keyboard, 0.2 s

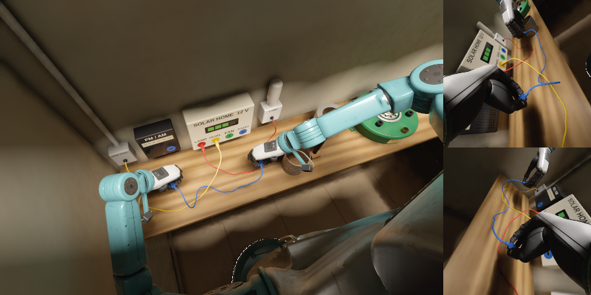R 116 714 341, -3 100 9, -100 -3 2, 12, tips 14 29 124, 22 56 125, 5 57 125. L -178 688 256, -8 99 9, -72 1 -69, 11, tips 15 -32 124, 20 -58 125, 5 -58 125. Base. Camera 821, -2 87 49, 100 3 0

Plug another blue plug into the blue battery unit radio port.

R> a10 r6 w13 q7 x11 L> d5 w16 e8 x11
